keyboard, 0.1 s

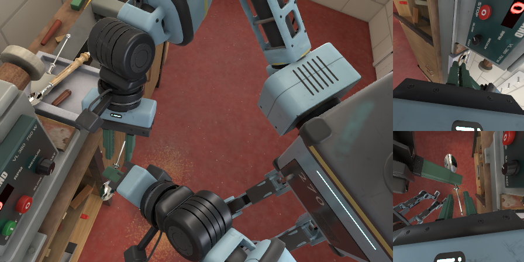R -43 488 197, 0 92 -40, -99 6 15, 24. L -49 492 154, -64 60 48, -58 -79 22, 5. Camera 798, 19 87 46, 98 -22 0

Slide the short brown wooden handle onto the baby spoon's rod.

R> r2 w2 L> x5
